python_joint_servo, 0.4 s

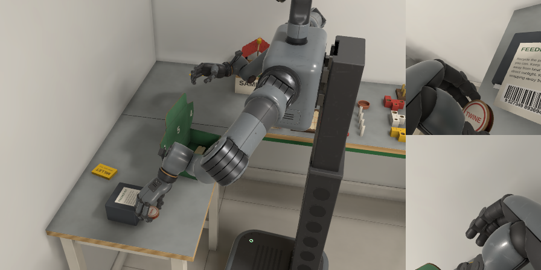R joints -22 81 -28 119 37 38 95, 435 -236 250, 14 99 -8, 98 -13 12, 34, tips 17 21 124, 26 72 125, 6 72 124, -15 73 121. L joints 28 88 -78 129 17 -73 133, 418 372 89, 2 -1 -100, -57 -82 0, 43, tips 17 -17 123, 26 -75 125, 6 -77 125, -15 -69 121. Torso joints 754. Base. Camera -43 1265 1152, 24 -76 -61, -96 -30 -1
right.servo_j([-0.381, 1.407, -0.489, 2.078, 0.642, 0.662, 1.666])
right.gripper.move(0.034)
right.move_thumb(0.017, 0.021, 0.124)
right.move_index(0.026, 0.072, 0.125)
right.move_middle(0.006, 0.072, 0.124)
right.move_ring(-0.015, 0.073, 0.121)
left.servo_j([0.484, 1.544, -1.363, 2.252, 0.293, -1.276, 2.325])
left.gripper.move(0.043)
left.move_thumb(0.017, -0.017, 0.123)
left.move_index(0.026, -0.075, 0.125)
left.move_middle(0.006, -0.077, 0.125)
left.move_ring(-0.015, -0.069, 0.121)
torso.move(0.754)
base.move(0.000, 0.000, 0.000)

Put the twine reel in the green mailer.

right.servo_j([-0.377, 1.406, -0.491, 2.077, 0.642, 0.660, 1.667])
left.servo_j([0.480, 1.577, -1.356, 2.461, 0.216, -1.356, 2.226])
left.gripper.move(0.028)
left.move_thumb(0.018, -0.029, 0.121)
left.move_index(0.025, -0.067, 0.123)
left.move_middle(0.006, -0.071, 0.123)
